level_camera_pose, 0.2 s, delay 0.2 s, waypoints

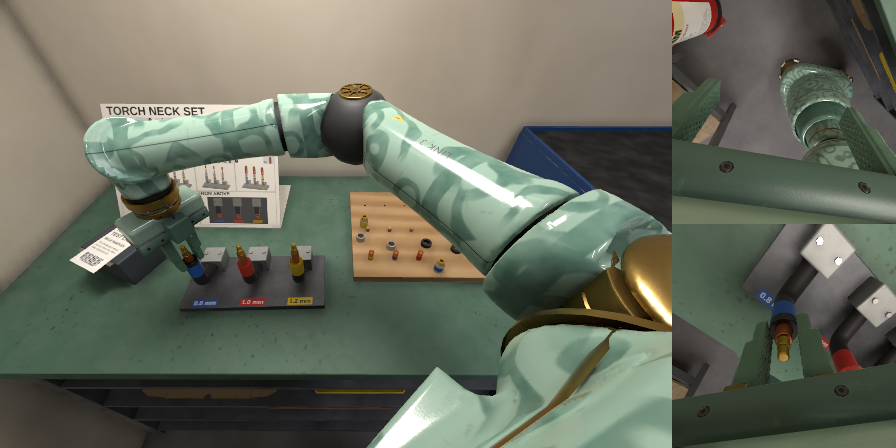R -262 384 311, 0 100 0, 57 0 82, 24. L -409 215 -46, 0 100 0, 77 0 64, 110. Base. Head -40 44. Camera 513, 0 69 72, 100 0 0
R434596328500600500557500582024 L398554238500600500577500564110 B500500500 E500500

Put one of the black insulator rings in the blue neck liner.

R434596328500600500557500582000 E501500
